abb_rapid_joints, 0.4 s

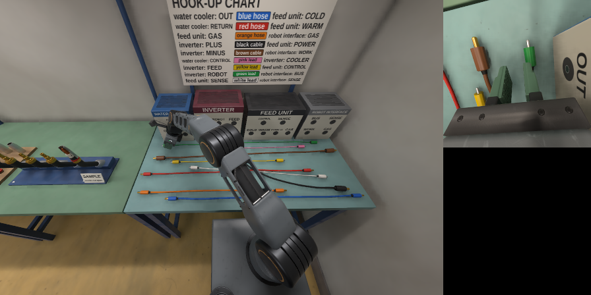R joints -35 54 62 29 52 -70, 542 428 44, -1 46 -89, 100 0 -2, 22. Torso joints 404. Base. Camera 18 164 628, 65 -2 -76, -3 -100 0
MoveAbsJ [-35.2,53.9,61.7,29.3,52.1,-70.1], vmax, fine, tool0;
g_MoveTo 21.9;
Set_torso [404.5];
Set_base [0.0,0.0,0.0];

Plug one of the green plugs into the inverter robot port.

MoveAbsJ [-37.4,56.6,53.5,21.8,56.9,-62.4], vmax, fine, tool0;
g_MoveTo 25.9;
